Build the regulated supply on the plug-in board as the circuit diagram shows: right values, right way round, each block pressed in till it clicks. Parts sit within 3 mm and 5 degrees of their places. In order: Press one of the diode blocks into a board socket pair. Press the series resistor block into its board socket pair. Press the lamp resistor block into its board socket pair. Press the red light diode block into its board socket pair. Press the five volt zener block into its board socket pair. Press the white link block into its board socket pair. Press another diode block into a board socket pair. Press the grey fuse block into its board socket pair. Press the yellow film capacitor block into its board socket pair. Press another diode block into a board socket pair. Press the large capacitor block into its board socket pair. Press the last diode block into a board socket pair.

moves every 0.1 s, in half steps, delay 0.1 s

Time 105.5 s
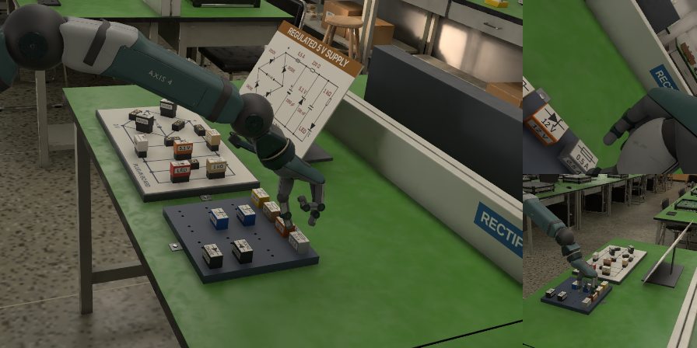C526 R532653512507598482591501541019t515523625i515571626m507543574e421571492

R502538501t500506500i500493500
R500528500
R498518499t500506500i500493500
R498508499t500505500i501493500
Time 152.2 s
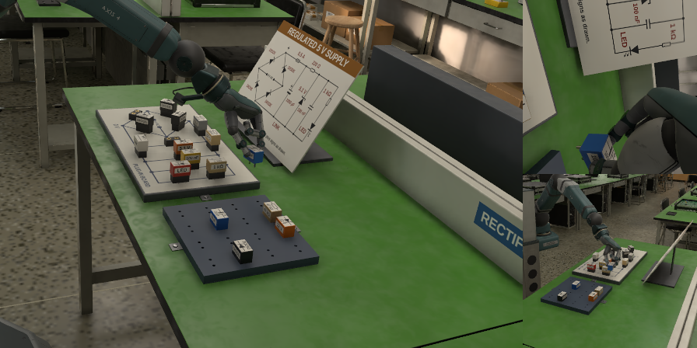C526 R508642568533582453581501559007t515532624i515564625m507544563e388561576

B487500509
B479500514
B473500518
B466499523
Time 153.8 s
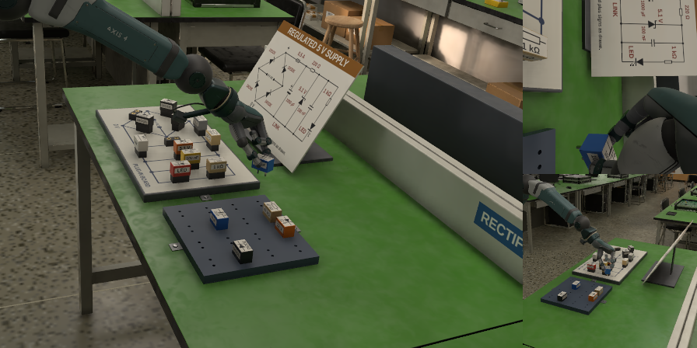C526 R513642557547582468554501584007t515532624i515564625m507544563e399561521

B428497547
B428497547
B430497547
Rt506537481m500501500 B433497546
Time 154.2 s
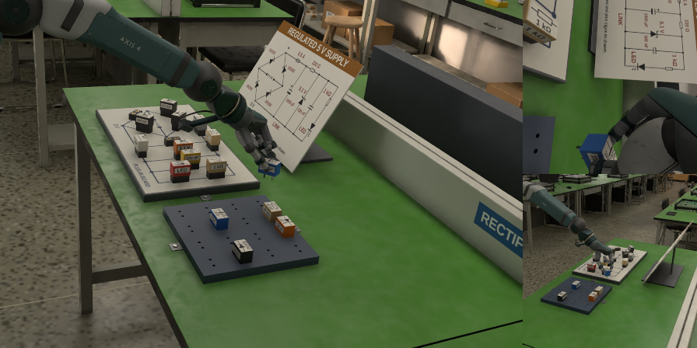C526 R516642553551582475541501591007t515532624i515564625m507544563e409561500

B437497543
B441497540
B446497536
B451498531
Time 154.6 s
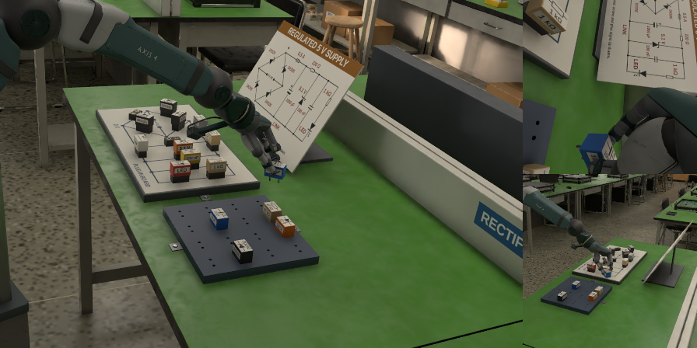C526 R519642550554582482529501596008t516532624i515564625m507545563e420561484

B456498527
B462498525
B468499521
R499500502 B475499514
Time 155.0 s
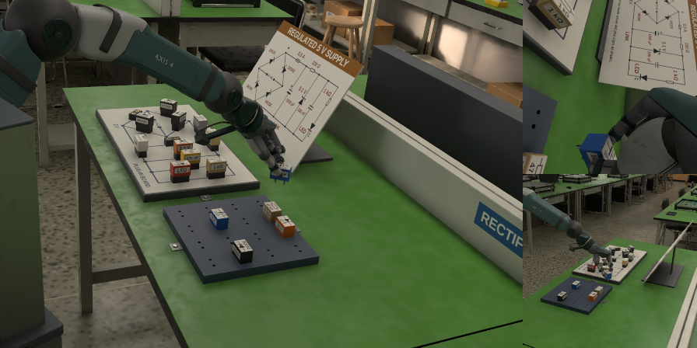C526 R522642548556582488520501598008t516532624i515564625m507545563e429561473

R501500498 B481499511
B489499507
B495499503
R499500502
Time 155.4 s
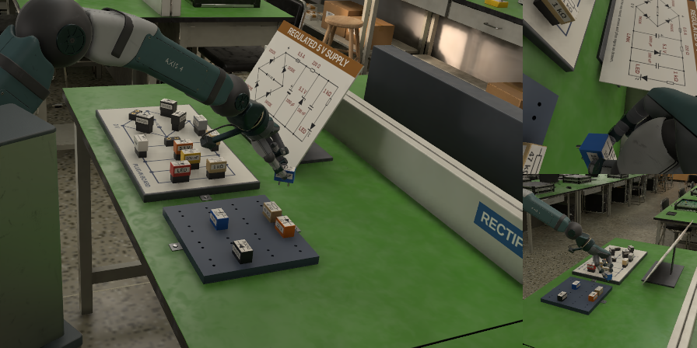C526 R524642547556582489517501599008t516532624i515564625m507545563e434561468

hold
hold
R484500516500496500500 B500500500
R467500535498492499500
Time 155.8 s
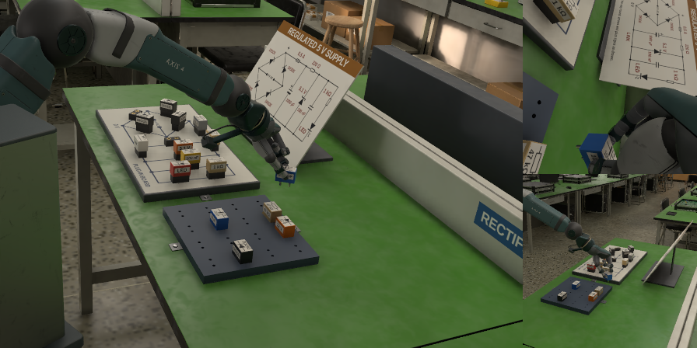C526 R524642547556582489517501599008t516532624i515564625m507545563e434561468

R443500560498484499500
R422500580499480497500
R409500593499476497500
R406498596498476499500
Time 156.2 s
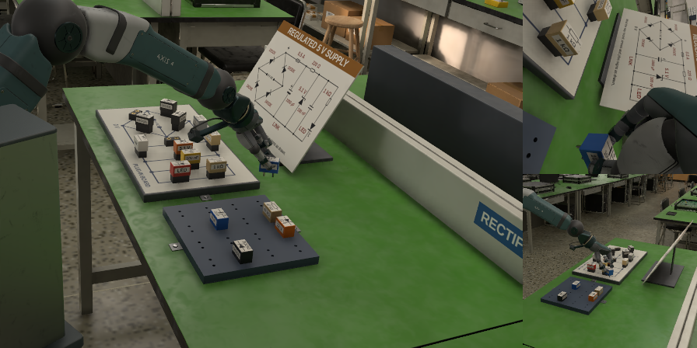C526 R514642558558581495506502600008t516532624i515564625m507545563e430561472

R408498597498476499500
R406500596499476497500
R405500598499478497500
R406498596499478497500
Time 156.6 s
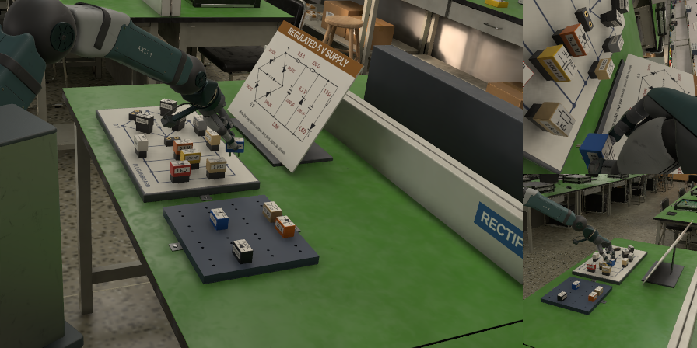C526 R495642579560580504489504599008t516532624i515564625m507545563e425564480

R406500596499478497500
R405500598499478497500
R406500596501480498500
R411500589501480498500
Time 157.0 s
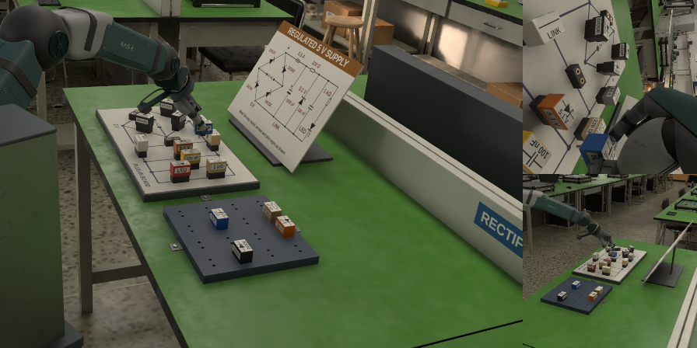C526 R476642600560579513473505596008t516532624i515564625m507545563e420571490

R429500570501484498500
R450500549501490498500
R474498524
R490500508500498500500
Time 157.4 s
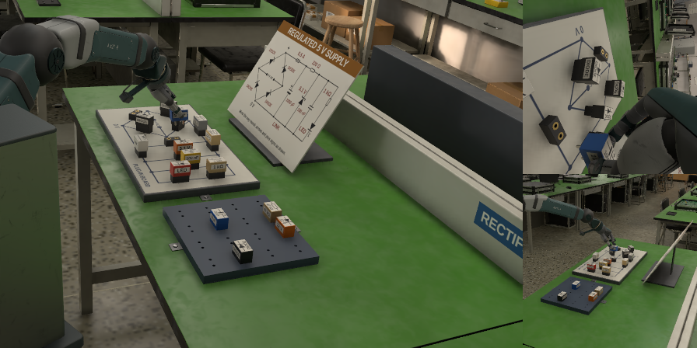C526 R461642616559578519462506592008t516532624i515564625m507545563e415581499

R497498501
hold
R500502500
R496512502501498498500
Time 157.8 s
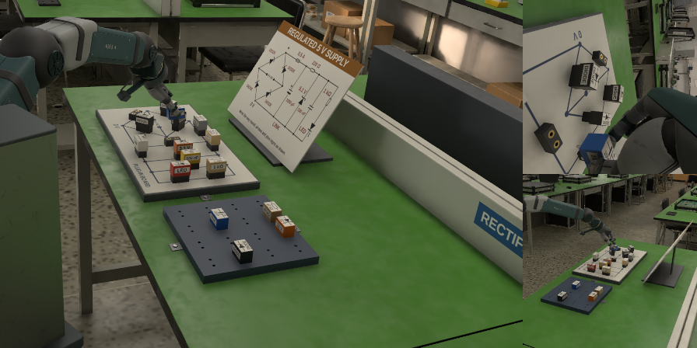C526 R460642617559578519462506592008t516532624i515564625m507545563e415581499

R491522503503494495500
R489532502502494494500
R490538501501496496500
R494534501501498498500
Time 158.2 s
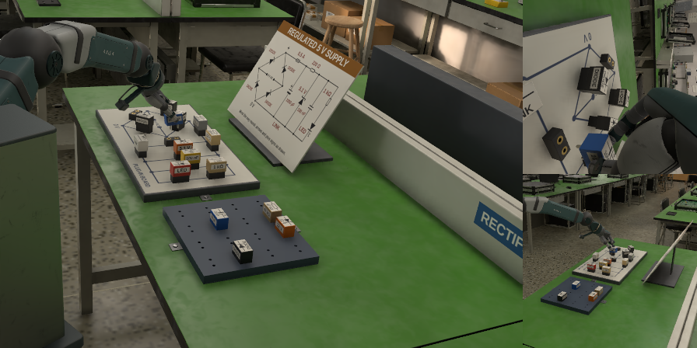C526 R459647617561576522459506591008t516532624i515564625m507545563e414581499

R497528501
R498520499
R500516500
R503512499
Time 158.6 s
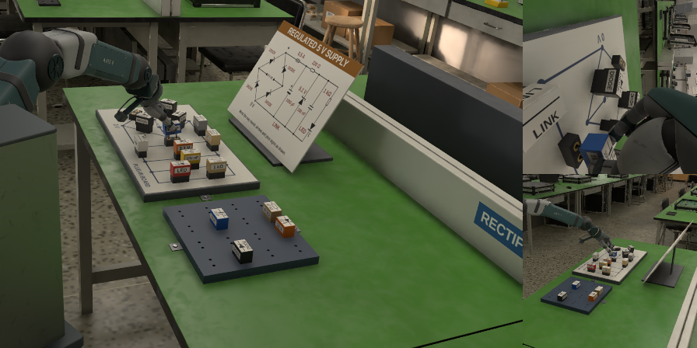C526 R458653617561576523459506591008t516532624i515564625m507545563e414583500

R503512499
hold
hold
Rt505537482
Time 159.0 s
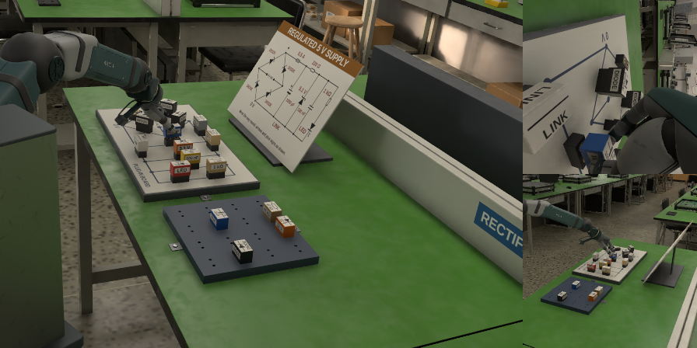C526 R458654617561576523459506591008t516532624i515564625m507545563e415583501

hold
R503506499t506541478i509458475
R506522499t506544474i510455471
R508540498t506545474i510455470
R506548499t507545473
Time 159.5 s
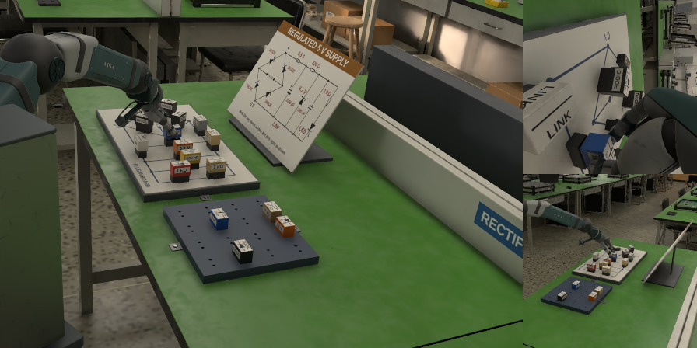C526 R459656617561576523459505591008t515532624i515563625m507545563e415584501

R504560498t508546472i510455472
R503560499t508545473
R503548502
R502522504
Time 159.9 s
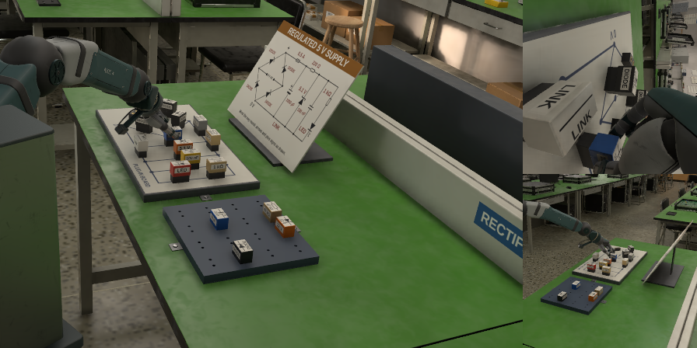C526 R459658617562575525459503591007t510534623i515565624m507545563e415585501

R501500506
R501496506
hold
hold
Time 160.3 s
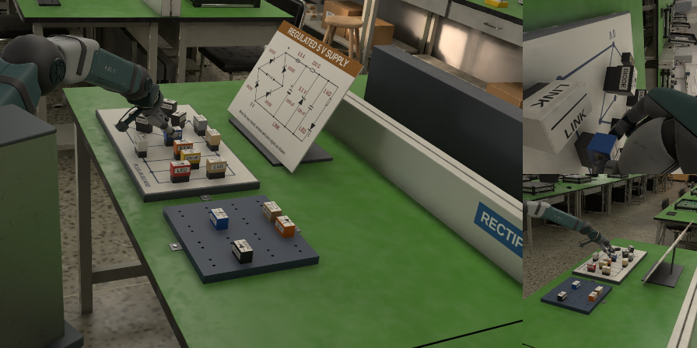C526 R459658617561576523459505591007t512534623i515565624m507545563e415584501

R501500506t506535483i507463482
R500498507t502513496i502486496
R500484507t500499500i500501500
R501466503500500500500t500498499i500504500
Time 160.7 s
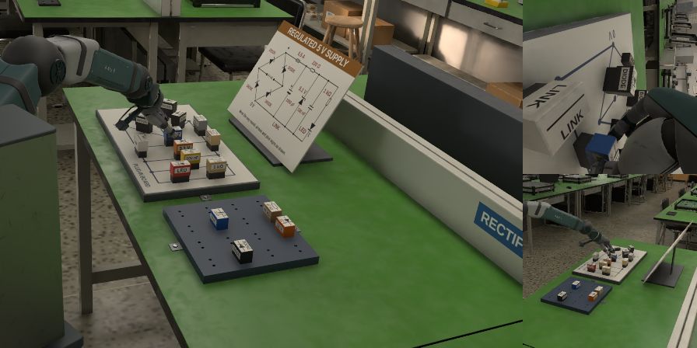C526 R459657617561576522459506591009t513531624i516564624m507545563e415585501

R507452490501504503500t499499499i500505500
R514454468500510507500t499502499i500502500
R529466435502520516500t500494500i500504500m500499502
R541476407503528521500t501494501i500501501m500499506
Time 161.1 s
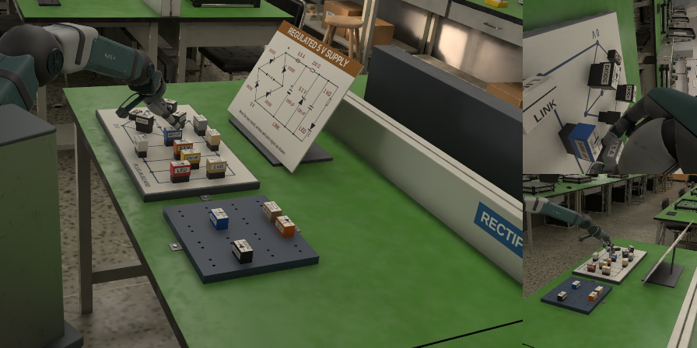C526 R461649613559578520464504593013t513530623i515569624m507545563e415580498

R549486391502534523500
R552494388502536523500t502497501m500500506
R553498386502538526500m499500506
R554498384503540524500i500501500
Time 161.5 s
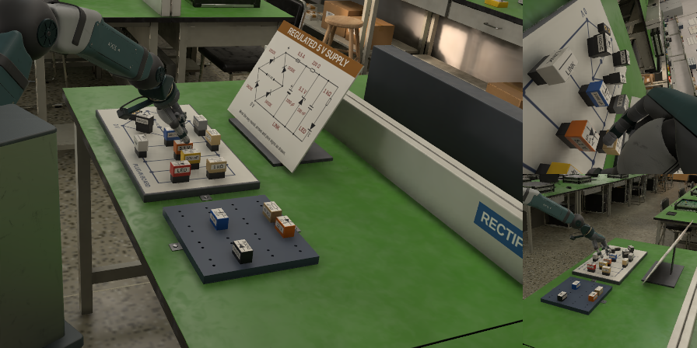C526 R470647590549587509487497599019t515523624i515570625m507544570e417565486

R554498384503540524500
R554500384503542524500m500500501
R555498383504542522500
R556498381505544521500
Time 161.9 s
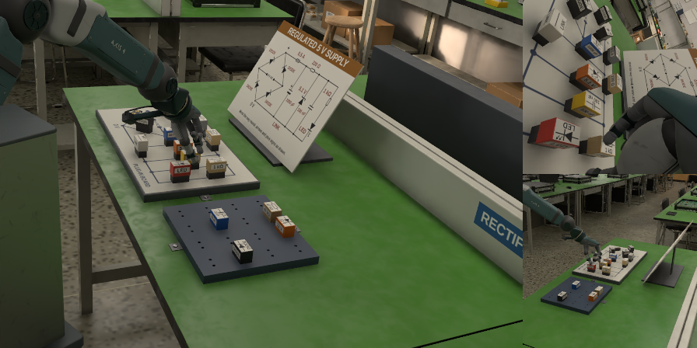C526 R479647565534594500518494598020t515522624i516571625m506544574e418555473

R558498382507546522500
R557500384507546522500
R556500381507548522500
R556500378508548520500
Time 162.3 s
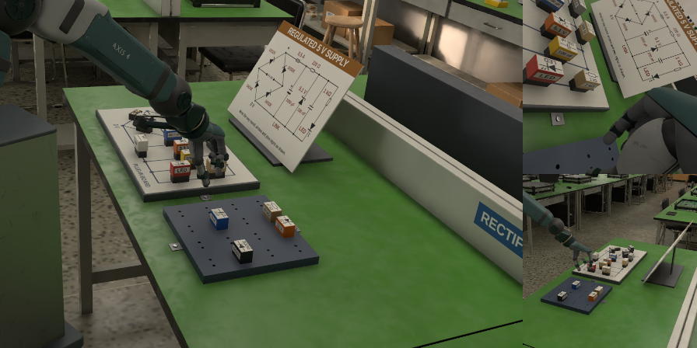C526 R489647540518598497550494586020t515522624i516571625m506543574e419549461

R556498378508550520500
R556498378509550518500
R556500378510550517500
R552502383509550516500
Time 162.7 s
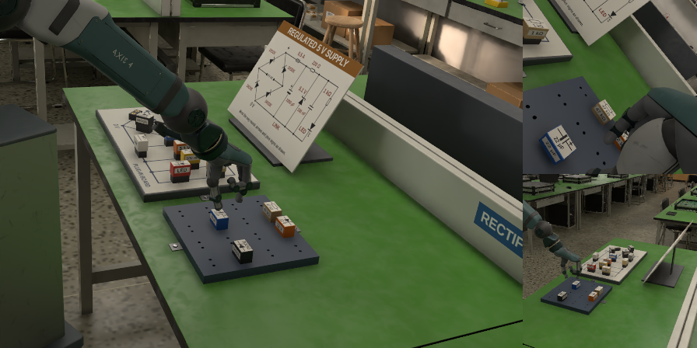C526 R499647515503600501578497562020t515522624i516571625m506543574e419545451

R544500406508540513500
R532500435504526508500
R519500465502512504500
R507500486
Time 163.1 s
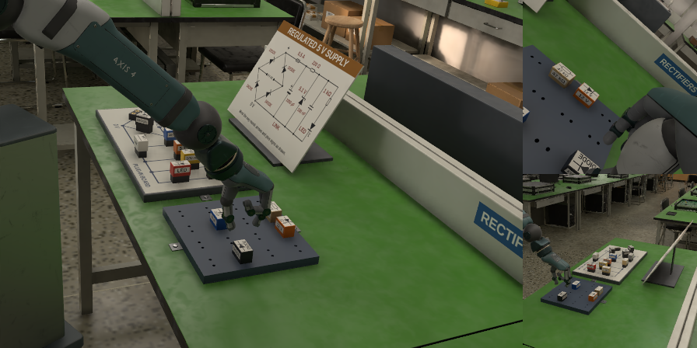C526 R506647499496600507592501540020t515522624i516571625m506543574e420544445

R503500495500500500500
hold
R501500498500500500500
hold
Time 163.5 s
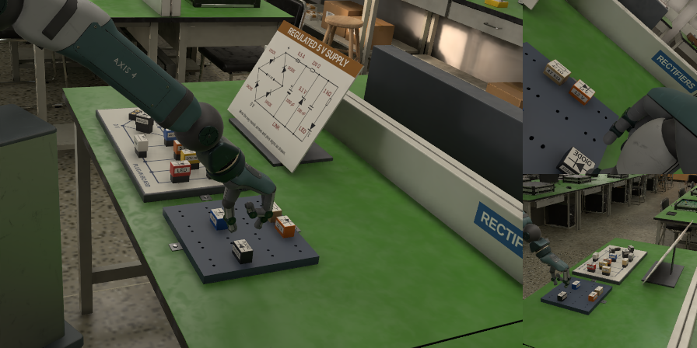C526 R506647498496600507592501539020t515522624i516571625m506543574e420544445

R500506500
R499514504
R498528506500498500500
R498538506
R499542504
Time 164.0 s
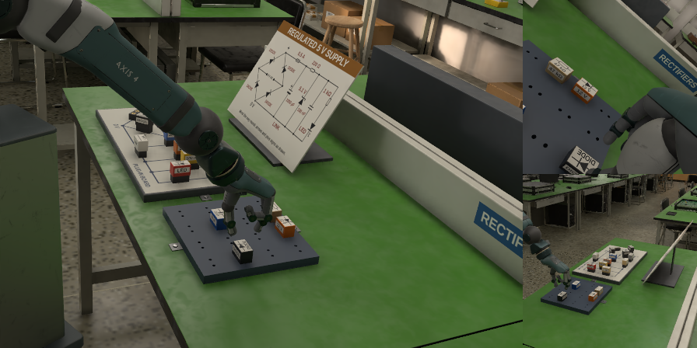C526 R506650499496600507592501540020t515522624i516571625m506543574e421545446

R499542504
R499536502t500505500i500495500
R500524500
R500512500t500505500i500495500
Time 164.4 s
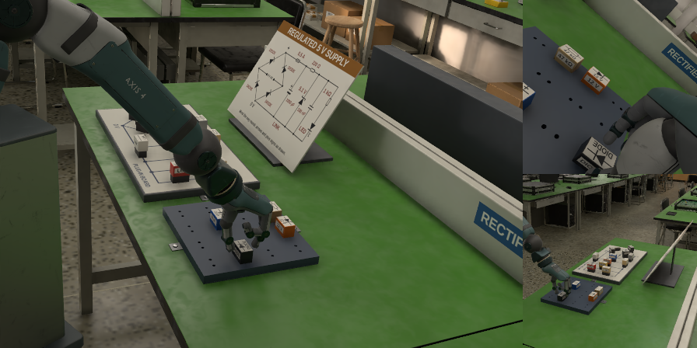C526 R506659500496600507592501540019t515524624i516570626m506543574e426547448

R500506500t500504500i500495500
Rt500504500i500495500
Rt500499500i500499500
Rt501515496i502485495m500500499
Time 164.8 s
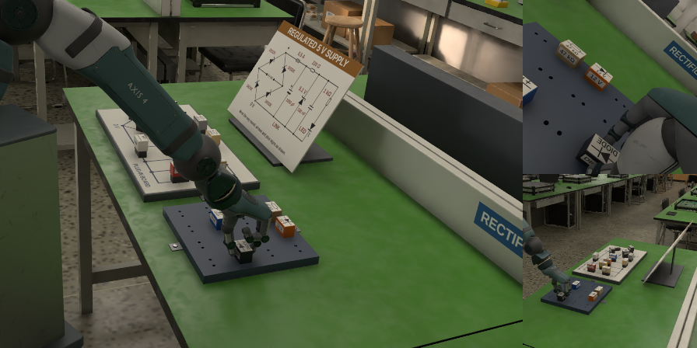C526 R506660500496600507592501540011t515528624i516565626m506543574e427548449

Rt503530488i505471487m500500497
Rt505540480i507463479
R500494500t505538481m500500497
R500484500t505539481i508462480m500500497
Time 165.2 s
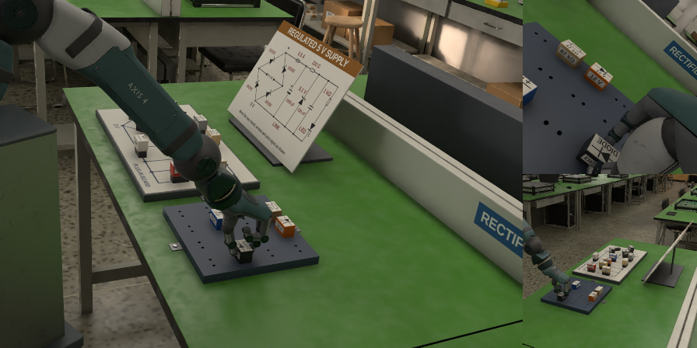C526 R506660500496600507592501540008t515531624i515563625m506544571e427548449

R500466500i508462479m500500497
R500444500m500500497
R494436506500498500500
R486442514m500500497
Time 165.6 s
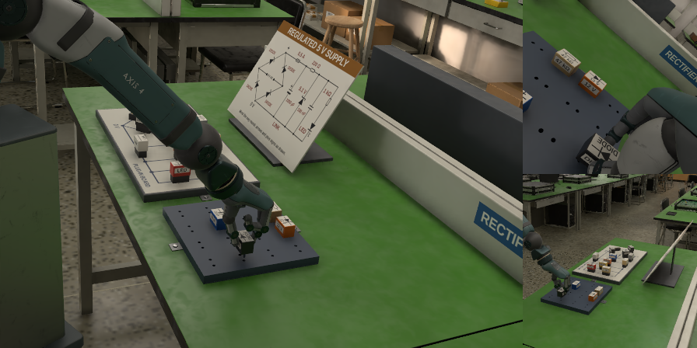C526 R506653500496600507592501540008t516531624i515563625m506544568e423546447

R467454538503494502500
R439464570504490505500m500500497
R429474577506488506500
R440488563504490505500
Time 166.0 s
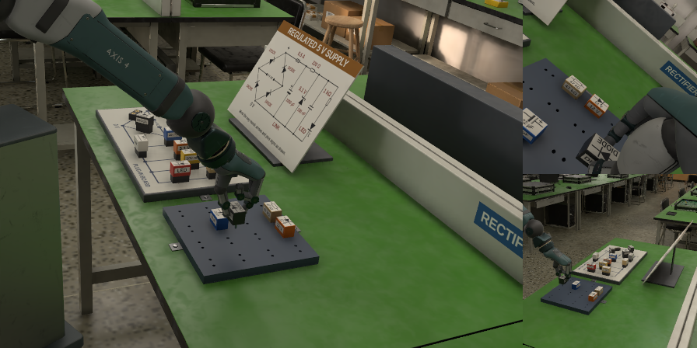C526 R499643508494599508590502544008t516531624i515563625m506544565e416543445

R463498540m500501499
R481500521
R493500507502500501500
hold
